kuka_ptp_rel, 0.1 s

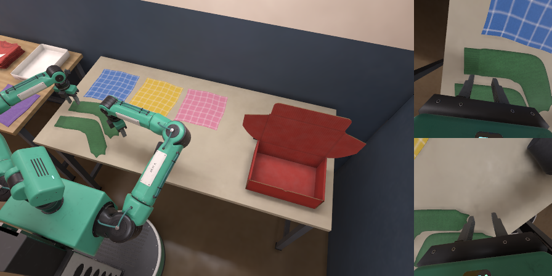R joints 109 14 -99 97 108 -84 117, 523 34 906, -1 0 -100, -59 -81 1, 40. L joints 108 56 -105 88 101 -91 37, 631 400 894, -1 -1 -100, 12 -99 1, 41. Torso joints 463. Base. Camera -66 -609 2019, 52 16 -84, 30 -95 1

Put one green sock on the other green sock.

R: PTP_REL {A1 -0.69, A2 -2.66, A3 -0.02, A4 -2.42, A5 -0.20, A6 0.25, A7 1.81}
L: PTP_REL {A1 -0.51, A2 0.28, A3 0.13, A4 -1.23, A5 -0.28, A6 0.22, A7 -1.38}
L: GRIP(38.0)
